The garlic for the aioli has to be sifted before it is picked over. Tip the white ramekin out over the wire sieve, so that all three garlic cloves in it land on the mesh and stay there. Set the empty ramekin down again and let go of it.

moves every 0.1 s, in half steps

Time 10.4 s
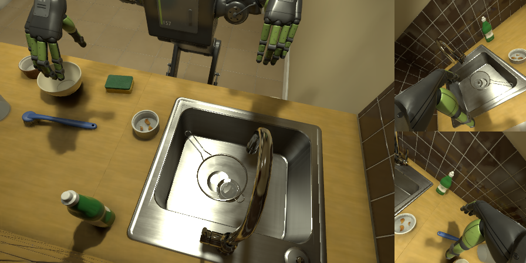C559 R426601360500600501477500403096t515488623i521606624m504606625r487607622l472604602e389586438 L546594374499600500523500597096t515512623i521394624m504394625r487393622l472396602e601576447

R499498504 L499498504
hold
L500498503499500501500
L504498501497500503500
L507500501497500506500
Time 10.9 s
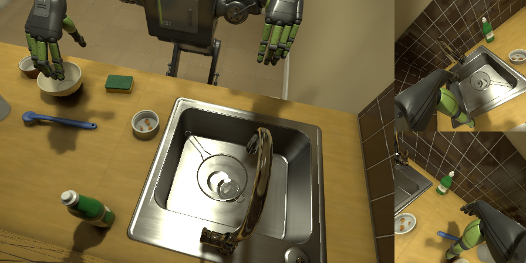C559 R426602360500600501477501403096t515488623i521606624m504606625r487607622l472604602e389586438 L546595373498600499523501597096t515512623i521394624m504394625r487393622l472396602e602577447

L510500501496500507500
L513500498495498509500
L515502498492498512500
R499498501 L515504498492498515500
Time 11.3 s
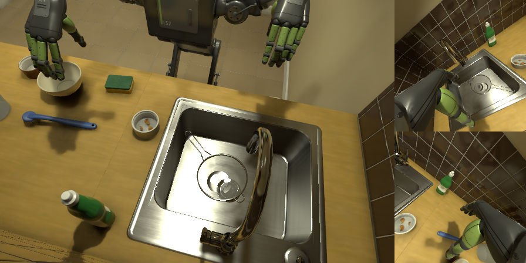C559 R426601360500600501477501403096t515488623i521606624m504606625r487607622l472604602e389586439 L549595372489599495522508597096t515512623i521394624m504394625r487393622l472396602e606582448

L515506498492500517500
L514508496491500519500
L514508496490500520500
L512510495488500522500
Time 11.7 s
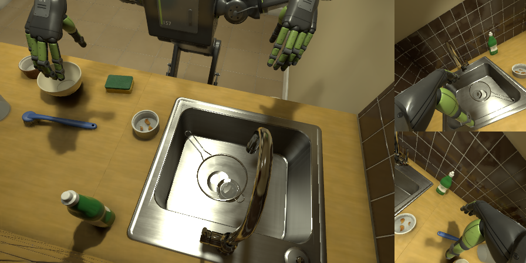C559 R426601360500600501477501403096t515488623i521606624m504606625r487607622l472604602e389586438 L552598371475596488520517596096t515512623i521394624m504394625r487393622l472396602e613594448

L509510492487500523500
L507514493487502523500
L504518490489502525500
L501522487490502526500
